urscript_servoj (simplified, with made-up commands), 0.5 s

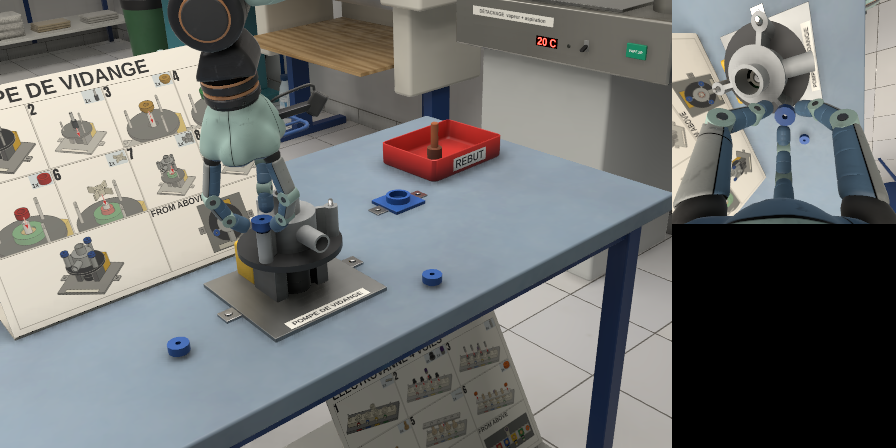R joints -40 36 80 -18 62 -85, 455 330 132, 8 -17 -98, -68 71 -18, 30, tips 0 -23 147, 20 12 147, -20 11 147. Torso joints 274. Base. Camera -247 751 514, 72 -54 -44, -62 -78 -5
servoj([-0.6991, 0.6322, 1.3916, -0.3065, 1.0818, -1.4782])
rq_move(202)
set_thumb([0.000, -0.023, 0.147])
set_index([0.020, 0.012, 0.147])
set_middle([-0.020, 0.011, 0.147])
set_torso([0.274])
set_base([0.000, 0.000, 0.0000])

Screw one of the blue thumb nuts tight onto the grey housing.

servoj([-0.6986, 0.6355, 1.3973, -0.3084, 1.0705, -2.6546])
